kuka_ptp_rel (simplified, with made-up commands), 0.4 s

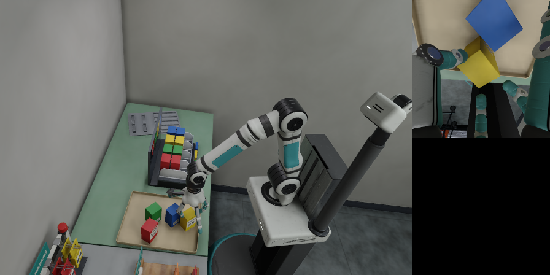R joints -2 9 129 0 42 152, 453 12 118, 0 0 -100, -87 -50 0, 71, tips 0 -44 147, 109 -35 132, 26 35 146, -25 35 147, -112 -37 129. Torso joints 683. Base. Camera 654 774 1228, -21 -73 -65, -98 16 13

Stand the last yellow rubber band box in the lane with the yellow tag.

PTP_REL {A1 -0.02, A2 2.07, A3 0.37, A4 -0.01, A5 -2.44, A6 0.03}
GRIP(60.9)
SET_thumb({thumb_x 0.0, thumb_y 5.1, thumb_z 0.0})
SET_middle({middle_x -3.0, middle_y -4.1, middle_z 0.1})
SET_ring({ring_x 2.7, ring_y -3.7, ring_z 0.3})
